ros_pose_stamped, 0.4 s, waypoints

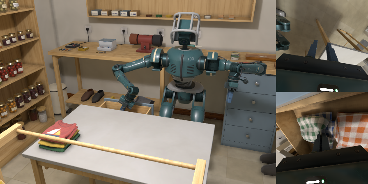R 410 -397 728, 5 -49 -87, -3 87 -49, 4. L 409 350 923, 26 -8 -96, 95 19 24, 29. Base. Camera 1990 285 1661, -86 -30 -41, -32 95 -2
right_pose: {position: {x: 0.4096, y: -0.3968, z: 0.7279}, orientation: {x: -0.022, y: 0.966, z: -0.256, w: 0.018}}
right_gripper: {position: 0.0037}
left_pose: {position: {x: 0.4095, y: 0.3500, z: 0.9227}, orientation: {x: 0.635, y: 0.760, z: 0.054, w: 0.128}}
left_gripper: {position: 0.0289}
base: {forward: 0.0000, left: 0.0000, turn_left: 0.000}

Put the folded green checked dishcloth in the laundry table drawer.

right_pose: {position: {x: 0.4070, y: -0.3955, z: 0.7239}, orientation: {x: -0.022, y: 0.966, z: -0.256, w: 0.017}}
right_gripper: {position: 0.0163}
left_pose: {position: {x: 0.4096, y: 0.3499, z: 0.9223}, orientation: {x: 0.636, y: 0.759, z: 0.052, w: 0.128}}
base: {forward: 0.0006, left: 0.0001, turn_left: 0.000}
